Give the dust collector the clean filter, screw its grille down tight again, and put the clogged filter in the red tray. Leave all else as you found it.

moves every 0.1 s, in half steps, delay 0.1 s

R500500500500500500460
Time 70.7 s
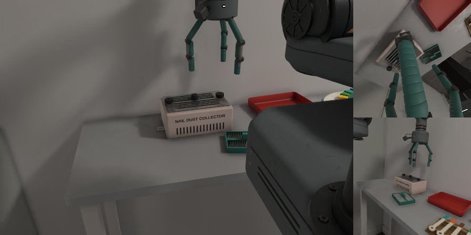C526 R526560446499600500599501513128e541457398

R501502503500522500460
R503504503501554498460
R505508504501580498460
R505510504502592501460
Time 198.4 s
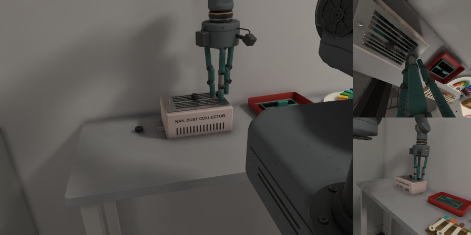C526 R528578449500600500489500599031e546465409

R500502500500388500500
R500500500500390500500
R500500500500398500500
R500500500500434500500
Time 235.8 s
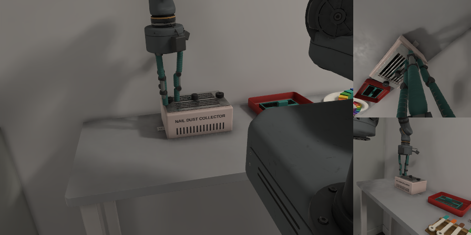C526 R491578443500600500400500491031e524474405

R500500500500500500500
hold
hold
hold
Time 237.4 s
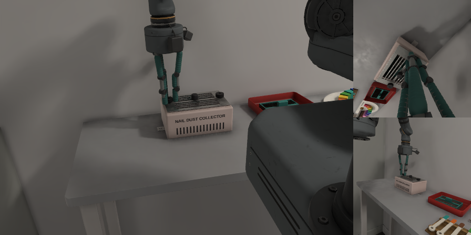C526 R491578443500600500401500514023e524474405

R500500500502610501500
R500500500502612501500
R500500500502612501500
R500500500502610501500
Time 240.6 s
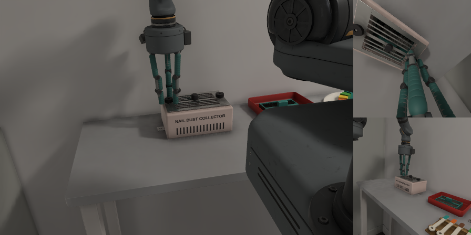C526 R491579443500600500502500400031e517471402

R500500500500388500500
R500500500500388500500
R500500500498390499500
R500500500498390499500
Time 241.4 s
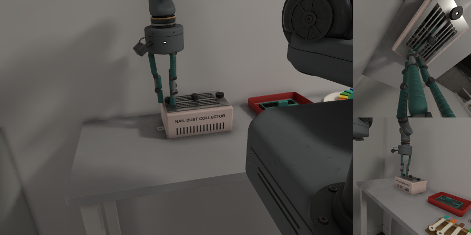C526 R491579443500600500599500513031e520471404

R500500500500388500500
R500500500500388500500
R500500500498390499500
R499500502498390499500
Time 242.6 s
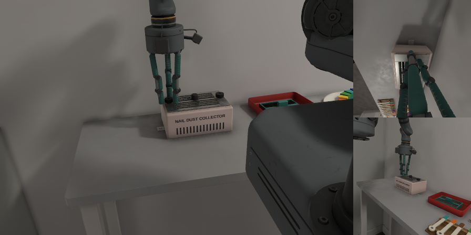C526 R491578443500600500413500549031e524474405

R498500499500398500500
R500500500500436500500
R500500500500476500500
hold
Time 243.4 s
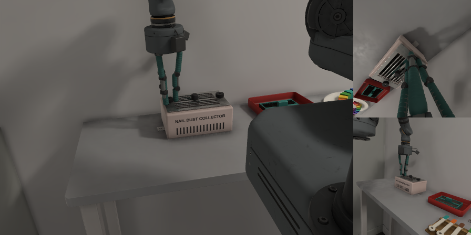C526 R491578443500600500400500490023e524474405

hold
R500500500500500500496
hold
hold
R500500500500548500500
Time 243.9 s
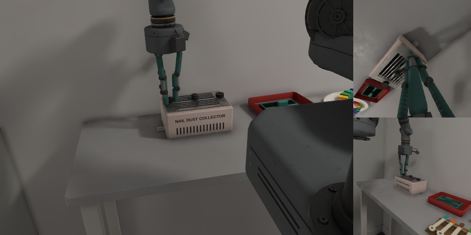C526 R491578443500600500400500490023e524474405

R500500500500594500500
R500500500499610502500
R500500500501610503500
R500500500502610501500
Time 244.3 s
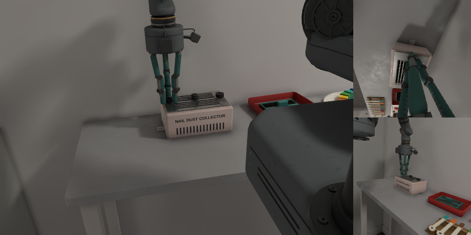C526 R491579443500600500415500553023e524474405

R500500500500612500500
R500500500500612500500
R500500500502610501500
R500500500502610501500
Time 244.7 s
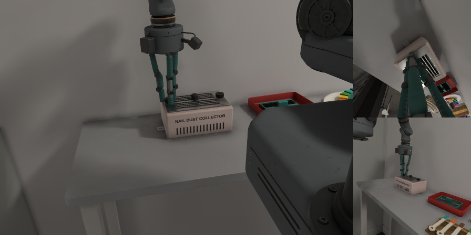C526 R491579443500600500482500598023e523473405

R500500500502612501500
R499500502502612501500
R499500502502612501500
R499500502502610501500
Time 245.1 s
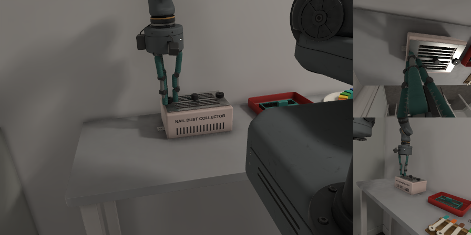C526 R491579443501600500561500579023e521472405

R500500500502610501500
R502500501502612501500
R502500501502612501500
R502500501502612501500
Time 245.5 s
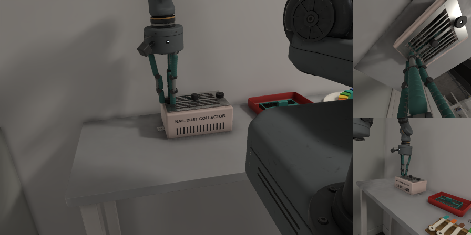C526 R491579443500600499600500508023e520472404

R502500501502612501500
R502500501502610501500
R502500501502610501500
R502500501500612500500
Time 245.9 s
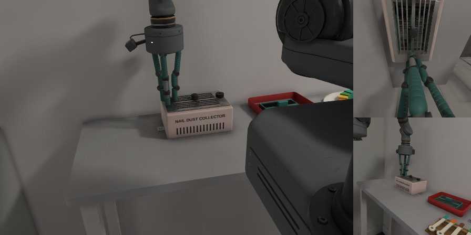C526 R491579443500600500573500431023e519471404

R502500501500612500500
R502500501500612500500
R502500501500612500500
R503500499502610501500
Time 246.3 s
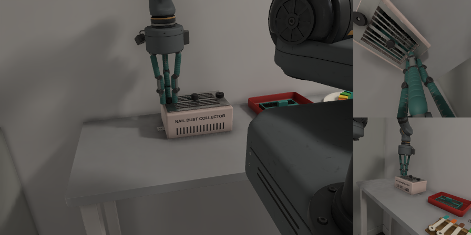C526 R491579443500600500497500400023e517471403

R503500499502602501510
R503500499501566498508
hold
R500500500
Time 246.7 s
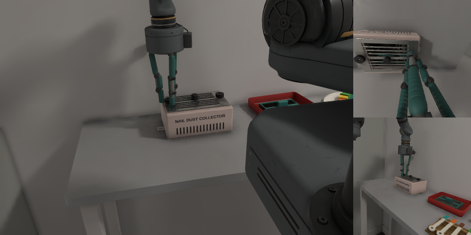C526 R491579443500600500441500419030e516471402

R497500501500492500500
R498500499500454500500
R500500500500412500500
R500500500500392500500
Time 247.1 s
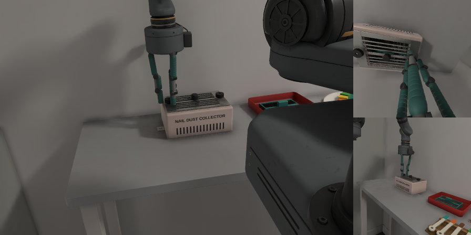C526 R491579443500600500461500408031e516471402

R500500500498388499500
R500500500498388499500
R500500500500388500500
R500500500500390500500
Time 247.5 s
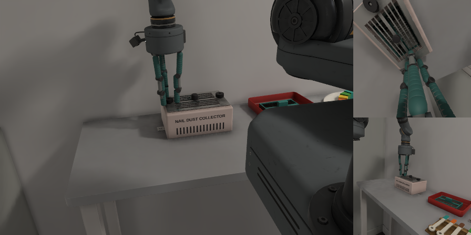C526 R491579443500600500543500410031e518471403

R500500500498390499500
R500500500498388499500
R500500500498388499500
R500500500500390500500
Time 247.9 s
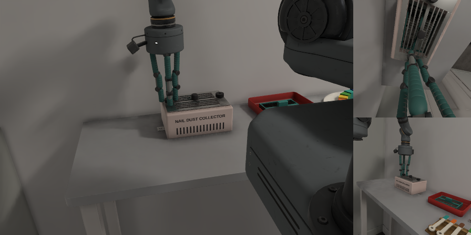C526 R491579443500600500596500471031e519471404

R500500500500390500500
R500500500498388499500
R499500502498388499500
R499500502498390499500
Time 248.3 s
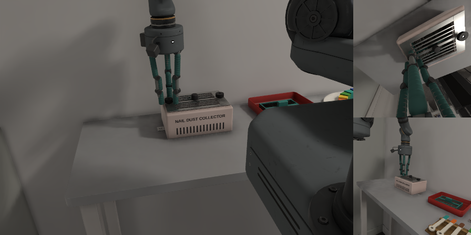C526 R491579443500600500585500552031e520472404

R500500500498390499500
R501500498498388499500
R500502500500388500500
R500502500500390500500
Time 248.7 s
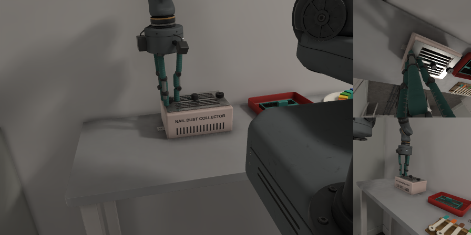C526 R491579443500600500519500598031e522473405

R500500500498390499500
R500500500498388499500
R500500500500388500500
R500500500500390500500
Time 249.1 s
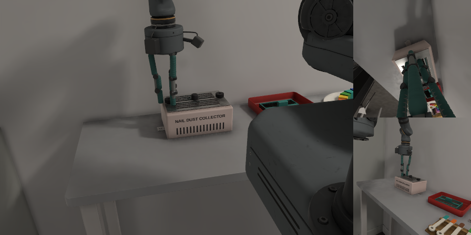C526 R491579443500600500440500580031e523473405

R500498500500390500500
R500500500498388499500
R500500500498396499500
R500500500500436500500
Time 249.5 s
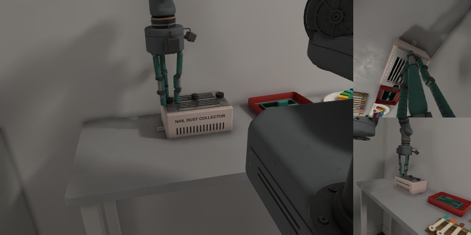C526 R491579443500600500400500510031e524474405

R500500500
R500500500500496500500
R500502500500500500485
hold
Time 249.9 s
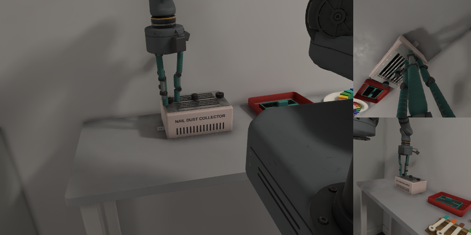C526 R491579443500600500400500490031e524474405

R500500500
hold
hold
hold
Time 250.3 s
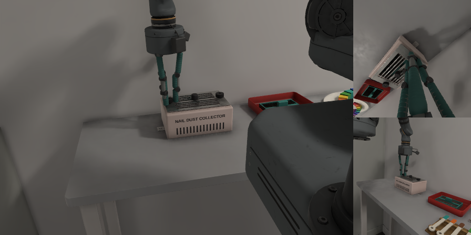C526 R491579443500600500400500491023e524474405

hold
hold
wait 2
R500498500500546500500
R500498500500592500500
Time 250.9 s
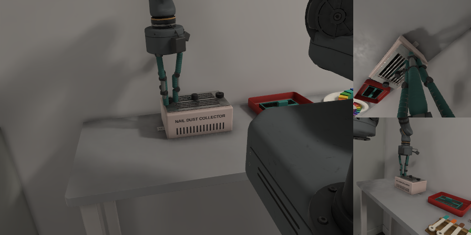C526 R491579443500600500400500495022e524474405

R500498500502608501500
R500498500502608501500
R500498500500610500500
R500498500500610500500
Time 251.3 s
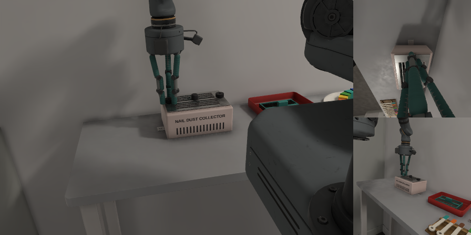C526 R491579443500600500427500568022e523474405

R500498500502610501500
R500498500502612501500
R500498500502610501500
R499498502502610501500
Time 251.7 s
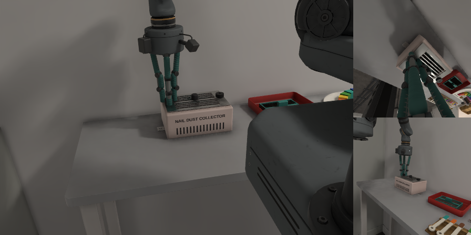C526 R491579443500600500502500600022e522473405

R499498502502610501500
R501498503502610501500
R502498501502610501500
R502498501502610501500
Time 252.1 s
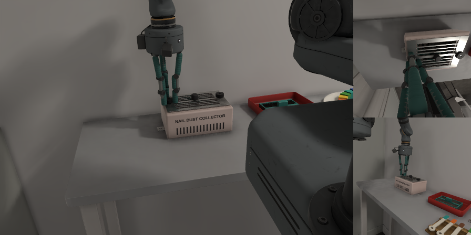C526 R491579443500600499575501567022e521472405

R502498501502610501500
R502498501502610501500
R502498501503610499500
R502498501503610499500
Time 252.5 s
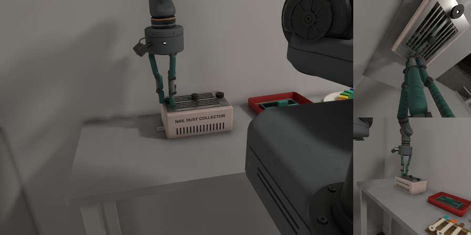C526 R491579443500600499600500490022e520472404

R502498501503612499500
R502498501502610501500
R502498501502610501500
R502498501501602498510
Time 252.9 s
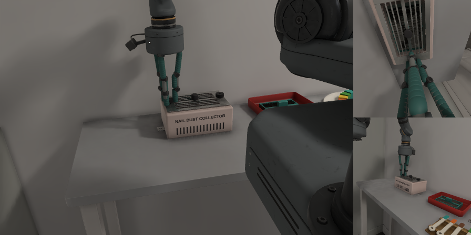C526 R491579443500600500560500420022e519471404

R503498499501564498508
R503498499502524501500
R500500500502504501500
R498502499500494500500
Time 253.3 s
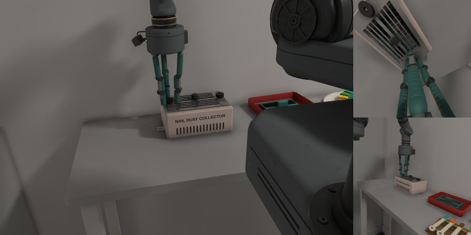C526 R491579443500600500524500403030e518471403

R496502499500464500500
R498500499500434500500
R502500501500420500500
R502500501498418499500
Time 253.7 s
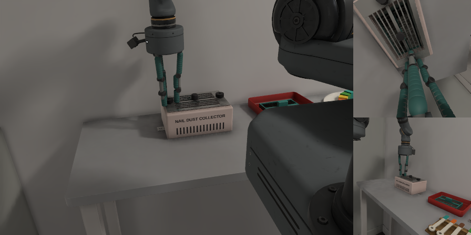C526 R491579443500600500555500416030e518471403

R500500500498418499500
R498500499500422500500
R500500500500452500500
R500500500500484500500
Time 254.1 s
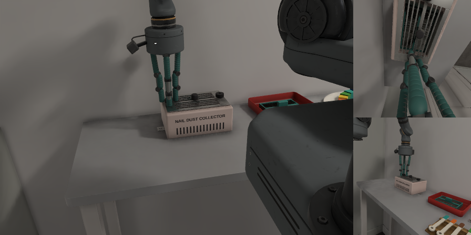C526 R491579443500600500592500460030e519471404

R500500500500498500500
R500500500500500500485
hold
hold
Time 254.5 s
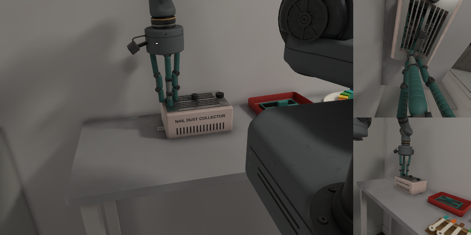C526 R491579443500600500593500462028e519471404

hold
hold
hold
hold
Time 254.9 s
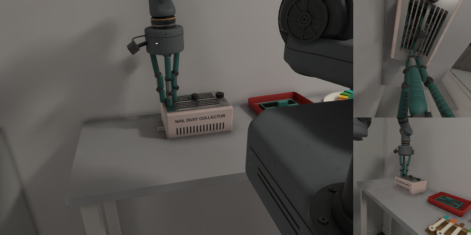C526 R491579443500600500593500462022e519471404

hold
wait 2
R500500500500534500500
R500500500500568500500
R500500500500580500500
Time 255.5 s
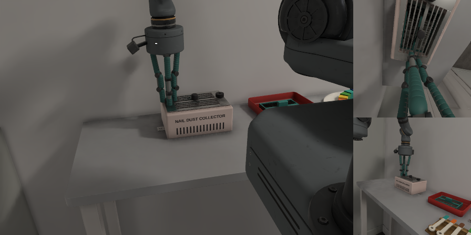C526 R491579443500600500588500453022e519471404

R502500501500580500500
R502500501502580501500
R502500501502574501500
R502500501500546500500
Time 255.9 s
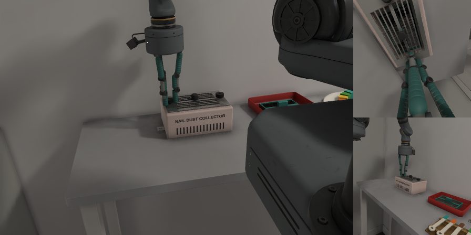C526 R491579443500600500546500411022e518471403

R502500501500516500500
hold
R502500501500500500500
R502500501500504500500
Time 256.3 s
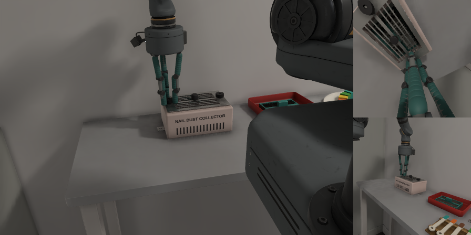C526 R491579443500600500527500404022e518471403

R502500501500526500500
R502500501500550500500
R502500501500562500500
R502500501500558500500
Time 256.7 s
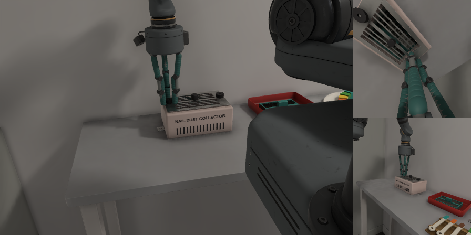C526 R491579443500600500508500400022e517471403

R502500501500536500500
R502500501500514500500
hold
hold
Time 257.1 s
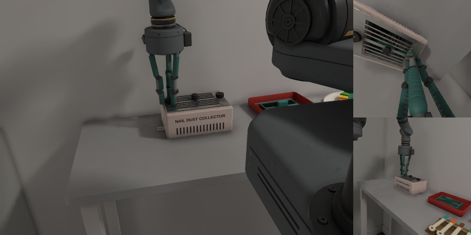C526 R491579443500600500480500402022e517471402

R502500501500516500500
R502500501500526500500
R502500501500520500500
hold
